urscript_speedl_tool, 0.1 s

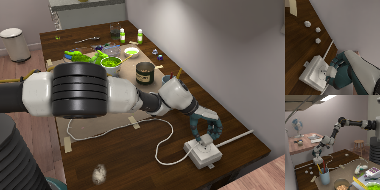R 226 569 454, 18 91 -38, 91 -1 42, 32, tips 16 22 124, 21 69 125, 4 70 125, -13 67 122, -28 66 109. Camera 662, 1 65 76, 100 -1 0

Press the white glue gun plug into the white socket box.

speedl(in_tool([0.015, 0.008, 0.025, 0.09, -0.11, 0.05]), a=5)
rq_move(209)
set_thumb([0.000, 0.000, 0.000])
set_index([0.000, 0.000, 0.000])
set_middle([0.000, 0.000, 0.000])
set_ring([0.000, 0.000, 0.000])
set_little([0.000, 0.000, 0.000])
